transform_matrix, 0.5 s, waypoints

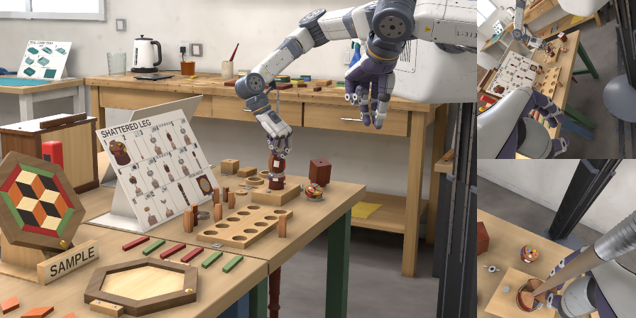R 313 -421 138, -2 -29 -96, -69 70 -19, 8, tips 16 34 124, 24 57 126, 7 58 125, -10 43 56, -22 42 51. L 330 329 370, 0 0 -100, 3 100 0, 19, tips 15 -30 125, 24 -64 125, 7 -64 126, -10 -40 66, -21 -39 59. Base. Camera 835 1489 587, -20 -95 -23, -98 20 0
right matrix: -0.723 -0.690 -0.024 0.313 -0.656 0.698 -0.288 -0.421 0.216 -0.192 -0.957 0.138; gripper: 0.008; thumb: 0.016 0.034 0.124; index: 0.024 0.057 0.126; middle: 0.007 0.058 0.125; ring: -0.010 0.043 0.056; little: -0.022 0.042 0.051
left matrix: -1.000 0.029 -0.001 0.330 0.029 1.000 0.003 0.329 0.001 0.003 -1.000 0.370; gripper: 0.019; thumb: 0.015 -0.030 0.125; index: 0.024 -0.064 0.125; middle: 0.007 -0.064 0.126; ring: -0.010 -0.040 0.066; little: -0.021 -0.039 0.059
base: 0.000 0.000 0.000

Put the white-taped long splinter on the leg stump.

right matrix: -0.723 -0.691 -0.025 0.312 -0.656 0.697 -0.289 -0.423 0.217 -0.193 -0.957 0.134; gripper: 0.000; thumb: 0.016 0.041 0.123; index: 0.023 0.054 0.124; middle: 0.006 0.055 0.124; little: -0.021 0.041 0.052
left matrix: -1.000 0.029 -0.001 0.329 0.029 1.000 0.003 0.329 0.001 0.003 -1.000 0.370; thumb: 0.015 -0.030 0.124; middle: 0.006 -0.064 0.126
